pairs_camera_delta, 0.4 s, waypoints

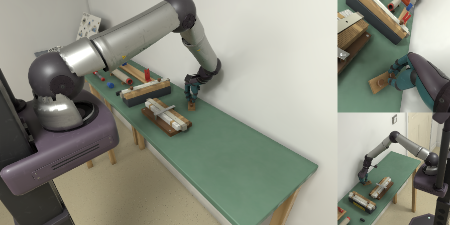R 113 -66 1101, 5 83 56, -54 -45 71, 12, tips 15 33 125, 24 58 126, 6 60 125, -10 40 66, -22 39 59. Base. Camera 594, -5 -83 -56

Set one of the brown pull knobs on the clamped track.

position x=-1 y=-11 z=-8 rotation rx=-0.1 ry=-0.4 rz=-0.3 grip=-12 thumb thumb_x=+3 thumb_y=+23 thumb_z=-8 index index_x=-2 index_y=-11 index_z=-5 middle middle_x=-1 middle_y=-11 middle_z=-5 ring ring_x=+0 ring_y=+0 ring_z=-5 little little_x=+1 little_y=+1 little_z=-3 | base forward=+0 left=+0 turn_left=+0.0
